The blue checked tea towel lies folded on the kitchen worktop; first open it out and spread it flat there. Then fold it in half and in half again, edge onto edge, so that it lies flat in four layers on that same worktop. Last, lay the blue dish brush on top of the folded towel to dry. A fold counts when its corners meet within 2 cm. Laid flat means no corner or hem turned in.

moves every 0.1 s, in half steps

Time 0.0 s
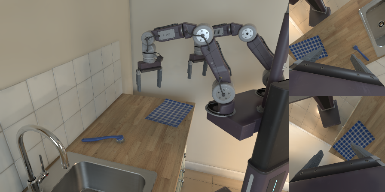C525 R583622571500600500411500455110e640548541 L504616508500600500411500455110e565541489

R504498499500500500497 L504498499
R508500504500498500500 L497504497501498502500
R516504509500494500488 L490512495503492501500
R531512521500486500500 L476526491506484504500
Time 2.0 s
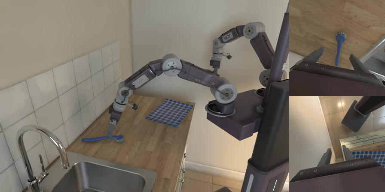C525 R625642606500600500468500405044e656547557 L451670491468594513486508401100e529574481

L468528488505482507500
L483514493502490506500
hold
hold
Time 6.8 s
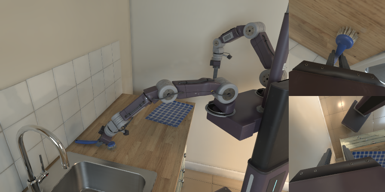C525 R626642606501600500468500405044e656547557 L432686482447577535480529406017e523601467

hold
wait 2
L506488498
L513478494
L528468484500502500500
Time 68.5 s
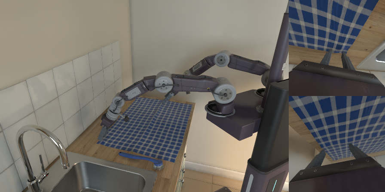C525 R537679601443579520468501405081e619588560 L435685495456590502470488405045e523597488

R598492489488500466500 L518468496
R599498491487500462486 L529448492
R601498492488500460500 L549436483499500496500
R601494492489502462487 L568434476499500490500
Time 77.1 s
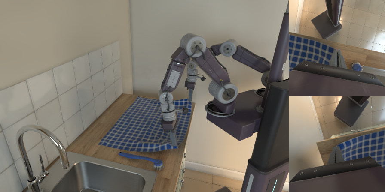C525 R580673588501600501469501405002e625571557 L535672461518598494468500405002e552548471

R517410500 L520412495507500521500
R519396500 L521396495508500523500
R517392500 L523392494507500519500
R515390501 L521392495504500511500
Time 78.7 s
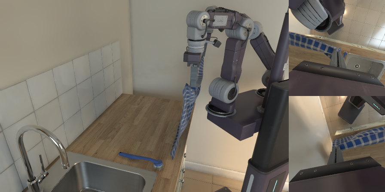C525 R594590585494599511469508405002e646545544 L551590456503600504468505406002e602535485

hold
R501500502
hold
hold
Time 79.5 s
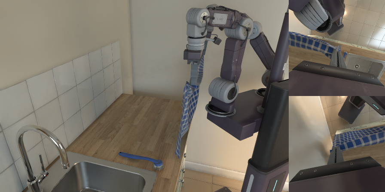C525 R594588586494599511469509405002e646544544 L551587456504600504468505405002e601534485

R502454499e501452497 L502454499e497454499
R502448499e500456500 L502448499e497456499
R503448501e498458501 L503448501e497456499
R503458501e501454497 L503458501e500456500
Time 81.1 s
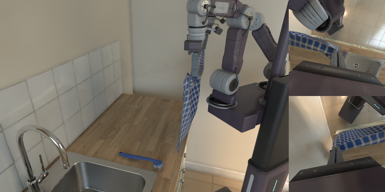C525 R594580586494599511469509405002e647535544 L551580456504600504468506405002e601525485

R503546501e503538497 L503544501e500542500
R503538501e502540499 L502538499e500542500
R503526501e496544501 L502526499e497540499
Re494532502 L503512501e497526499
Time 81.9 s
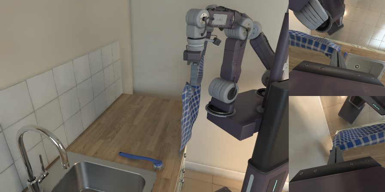C525 R594589586494599511469509405002e646545544 L550589456504600504468506405002e601535485

hold
R491500503502500506500 L491500503
R475500509502500512500 L475500509499500503500
R453502516503500520500 L453502516495500504500
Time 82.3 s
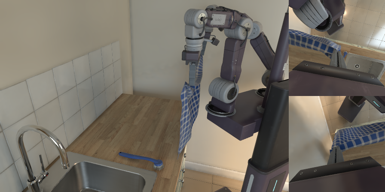C525 R591589586490599512468508405002e646545544 L548589457504600504468505405002e600534484

R433502526503500527500 L432504524494500506500
R418502531508498529500 L418504531496500506500
R410502533514500529500 L410506533498500505500
R407508532518500528500 L409512532
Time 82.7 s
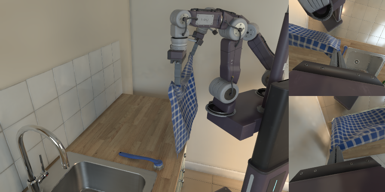C525 R575590592472594517468507406002e643548546 L532590463501600500468500405002e591534479

R411516529519500523500 L412522528
R421536528515500518500 L421540528
R428556525507500514500 L430558524
R436570524502500512500 L438572524
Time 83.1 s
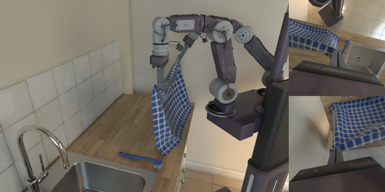C525 R559596597461589525466512407002e637552547 L516597467501600500468500405002e576536478

R440578523500500513500 L440578523
R442580522502498512500 L441580520
R441580520502498512500 L441580518
R441580518505500513500 L441580518
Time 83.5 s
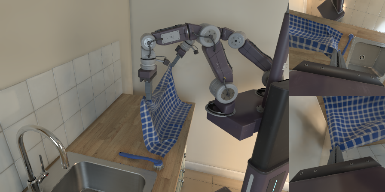C525 R546613602454585525466510406002e630560551 L503613472501600500468500405002e564541478

R440580521508500516500 L441580518
R441580520510500516500 L441580520
R445578519512500515500 L443578520
R454566514509500514500 L454568514
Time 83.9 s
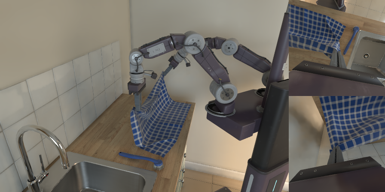C525 R533630606447579529465511407002e624571554 L490631477501600500468500405002e550549479

R471556508 L471558508
R504548499499500496500 L506548498
R536544488493500486500 L536542488
R559546482488502477500 L557542480
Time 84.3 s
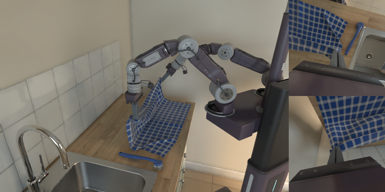C525 R530643607447579530465512407002e621576555 L487645477501600500468500405002e547552479

R571550478484500472500 L568546476
R574556476483500468500 L572552475
R572558475483500468500 L570554476
R572560475483500468500 L572554477
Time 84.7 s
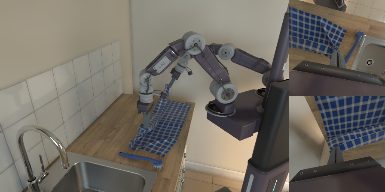C525 R543653603462590521467508406002e621577556 L500654473500600500468500405002e552548477

R576560474483500470500 L574554476
R576560474484500472500 L574554476
R572554475484500474500 L570552476
R555542481486500479500 L555540481
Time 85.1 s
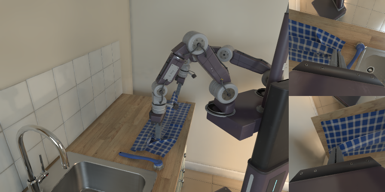C525 R559668597485598508468503405002e621581559 L516668468500600500468500405002e553547473

R536528488491500486500 L534526488
R517514494 L517512494
hold
hold
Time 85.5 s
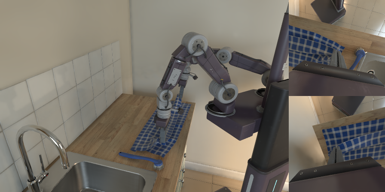C525 R564672596491599504468501405002e621583560 L521672466500600500468500405002e552548472

hold
hold
hold
R502496499
hold
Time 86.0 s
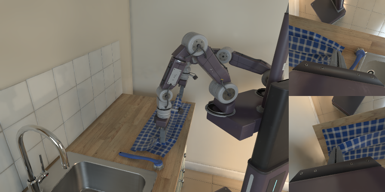C525 R564671596491599505468501405002e621583559 L521671466500600500468500405002e552548472

hold
hold
R516502497499500496500 L516500492502500499500
R533504493497500492500 L531504485503500497500
R559506488496500489500 L555506475504500494500
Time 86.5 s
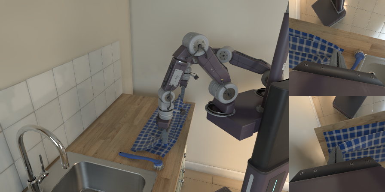C525 R568672595494600504469502405002e621582559 L524672464502600502468502405002e552548471

R583508482495500487500 L577506467507500491500
R597502475496500489500 L593500463509500489500
R601494469 L598492464506500487500
R591478470499500496500 L591478468504500488500
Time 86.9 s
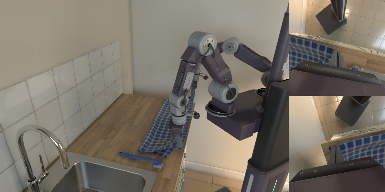C525 R587672590500600502469502405002e628569558 L543672457509599507468510406002e558546463

R576462474 L576462474501500491500
R551436482 L549436483499500496500
R529414492 L527414493496500501500
R514400497 L514400497493500505500
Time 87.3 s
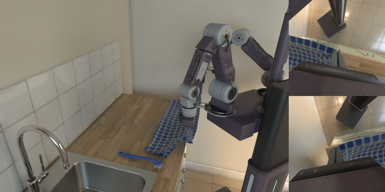C525 R596658586500600502469502405002e637556554 L552658454510599507468510406002e573538467

R508394499497500499500 L510394499493500505500
R504392501 L506392498494500506500
R503392501 L504392499496500506500
R498392501 L502392499
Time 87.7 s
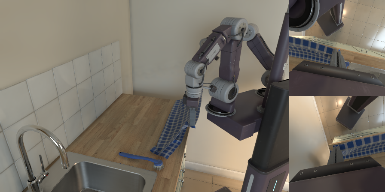C525 R597635586500600501469501405002e644548549 L553635454505600503468504405002e594534480

R498394501 L500394500500500500500
R498398501 L498398501503500497500
R498404501 L498404501505500496500
R498426501 L500426500505500496500
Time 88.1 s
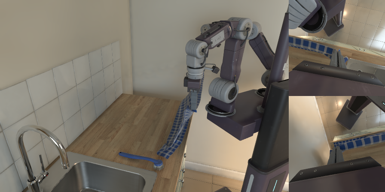C525 R597615586501600501469501405002e646546547 L553615454506600505468506405002e601535485

R500452500 L500452500502500495500
R500476500 L500474500
hold
hold
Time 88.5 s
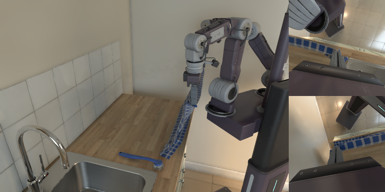C525 R596611586501600501469501405002e646546547 L552610454508600505468508405002e600534484

hold
hold
hold
hold
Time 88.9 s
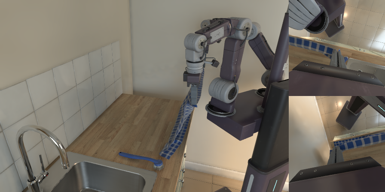C525 R596611586501600501469501405002e646546547 L552610454508600505468508405002e600534484

R503500501
hold
hold
hold
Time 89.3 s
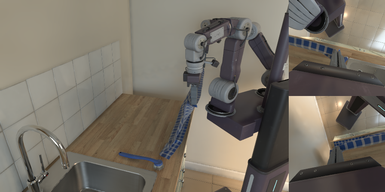C525 R596611586501600501469501405002e646546547 L552610454508600505468508405002e600534484

hold
hold
hold
hold
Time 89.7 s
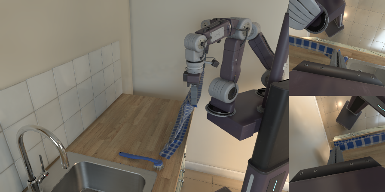C525 R596611586501600501469501405002e646546547 L552610454508600505468508405002e600534484

hold
hold
hold
hold
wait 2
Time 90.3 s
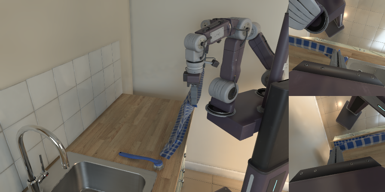C525 R596611586501600501469501405002e646546547 L552610454508600505468508405002e600534484

hold
hold
hold
R506486500 L506486500503500501500
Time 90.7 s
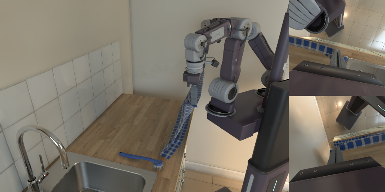C525 R596611586501600501469501405002e646546547 L552610454508600505468508405002e600534484

R510468499 L511468496
R518442498 L518444492502500499500
R526424495501500502500 L525424491504500499500
R529414492501500504500 L528414490
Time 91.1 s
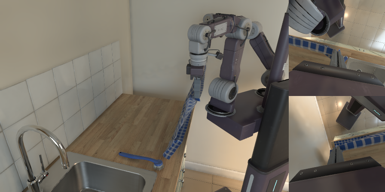C525 R599600586500600501469501405002e648545546 L555600452508599508468510406002e601535486

R529418492502500506500 L528416490
R523438494502500506500 L523436492
R516460497501500504500 L516460497501500497500
R506480500 L506480500
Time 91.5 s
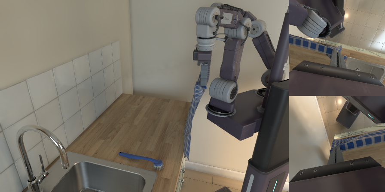C525 R604586584496600503469501405002e651543545 L560586451508599508468511406002e600535486

hold
L500500500
hold
hold
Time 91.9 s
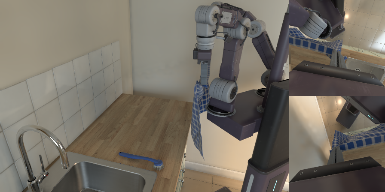C525 R604586584496600502469501405002e651543545 L560586451509599509468511406002e600535486

hold
hold
hold
hold
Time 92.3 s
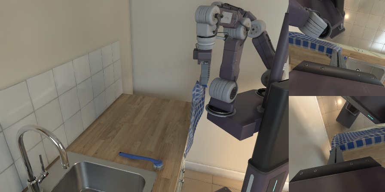C525 R604586584496600502469501405002e651543545 L560586451509599509468511406002e600535486

hold
hold
hold
hold
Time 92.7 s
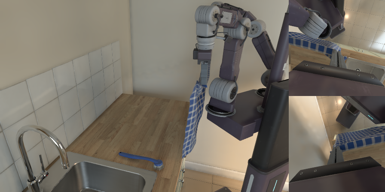C525 R604586584496600502469501405002e651543545 L560586451509599509468511406002e600535486

hold
hold
hold
hold
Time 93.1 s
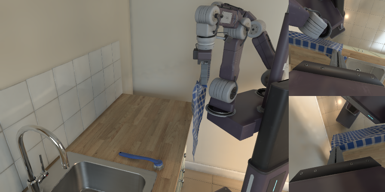C525 R604586584496600502469501405002e651543545 L560586451509599509468511406002e600535486

hold
hold
hold
hold
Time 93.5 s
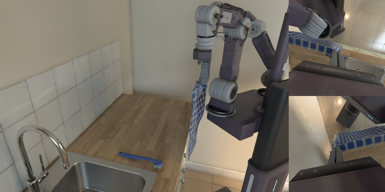C525 R604586584496600502469501405002e651543545 L560586451509599509468511406002e600535486

hold
hold
hold
hold
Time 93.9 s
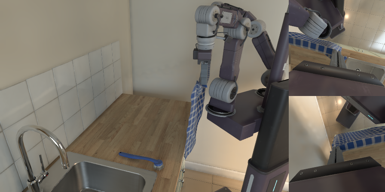C525 R604586584496600502469501405002e651543545 L560586451509599509468511406002e600535486

hold
hold
hold
hold
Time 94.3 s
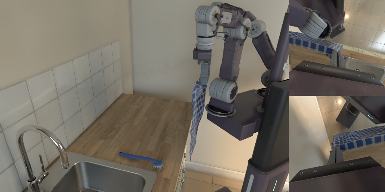C525 R604586584496600502469501405002e651543545 L560586451509599509468511406002e600535486

hold
hold
hold
hold
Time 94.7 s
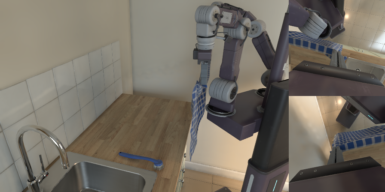C525 R604586584496600502469501405002e651543545 L560586451509599509468511406002e600535486

hold
hold
hold
hold
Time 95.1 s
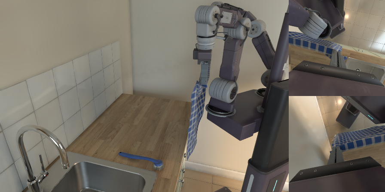C525 R604586584496600502469501405002e651543545 L560586451509599509468511406002e600535486

hold
hold
hold
hold
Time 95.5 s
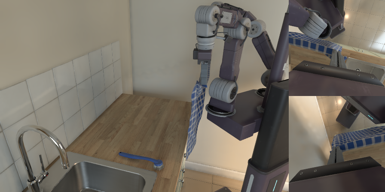C525 R604586584496600502469501405002e651543545 L560586451509599509468511406002e600535486

hold
hold
hold
hold
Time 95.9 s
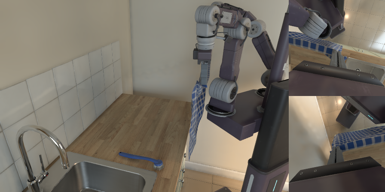C525 R604586584496600502469501405002e651543545 L560586451509599509468511406002e600535486

hold
hold
R501514502 L498512501
R495532504499500498500 L494530502
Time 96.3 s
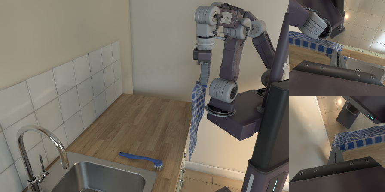C525 R604587584496600502469501405002e651543545 L560587451509599509468511406002e600535486

R487556505499500496500 L487556506497500499500
R475576509499500496500 L476574510
R457576515501500502500 L457574515498500507500
R436562524503500509500 L438562522497500516500
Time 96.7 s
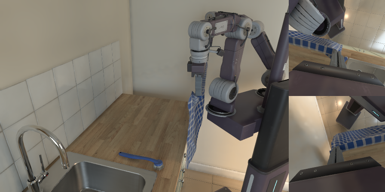C525 R598601586498600502469501405002e648545546 L554601453508599508468510406002e600535485

R418546531506500517500 L419546528496500525500
R406534533510500522500 L406534533498500530500
R400528535510500524500 L400526535500498532500
R398524535513500525500 L398524535503498533500
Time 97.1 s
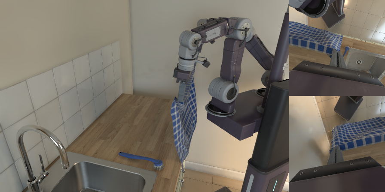C525 R580610593486599506469502405002e639552550 L535610459490599506468502405002e599534483

R398520535512500530500 L399522533507500533500
R402516534511500532500 L403516532510500535500
R406512535510500535500 L407512530510500535500
R408508534511500537500 L409508532510500535500
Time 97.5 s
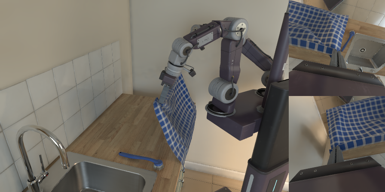C525 R559615599467593514468502405002e633559554 L514615466469594511467501405002e594534480

R410506533513500538500 L409506532510498535500
R409506532513500538500 L411506529509498533500
R409508532515500537500 L411506529511500532500
R411510531516502535500 L412510528511502530500
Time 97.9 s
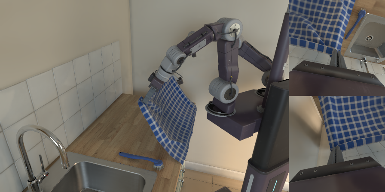C525 R539617606445581521468503405002e630564555 L495617473449584518468500405002e586534478

R424518526515502531500 L424520524509500525500
R442530522512500523500 L441534518506500517500
R467552514505500513500 L467552509505500507500
R487570506498498505500 L489570504503502497500
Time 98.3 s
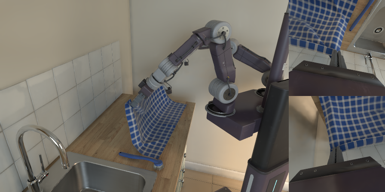C525 R526625610433570527467504406002e625571557 L482626477441578521467501405002e575537475

R504578501495498498500 L504576499500502489500
R518578496492498490500 L515576495499502485500
R535570490492500482500 L534568488496500482500
R554560484489500474500 L551560482492500477500
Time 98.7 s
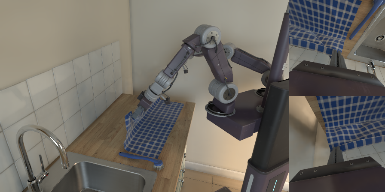C525 R528640610436574523468502405002e623577559 L484640476448583522466504406002e565541473

R567554479489500468500 L564554478489500474500
R572552477488500466500 L570552476488500472500
R572550475488500464500 L572552475488500472500
R570550476489500463500 L570552476488500470500
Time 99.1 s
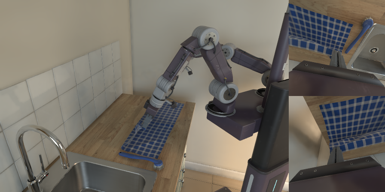C525 R543653605457589515468501405002e623578560 L499653471467593515467503406002e562542472

R570552476492500465500 L568552476488500470500
R568554476493502467500 L568554476485500469500
R567552479495502466500 L566552477485500469500
R563548480496502470500 L560548479486500471500
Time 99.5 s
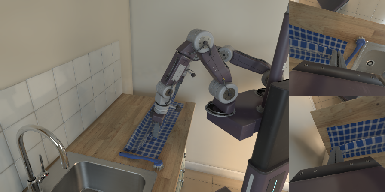C525 R555664601477597511468503405002e621582559 L511664467485599507468502405002e556545471

R548536485498500477500 L545536484488500477500
R532524489499500484500 L530522489492500484500
R517510494 L517508494
hold
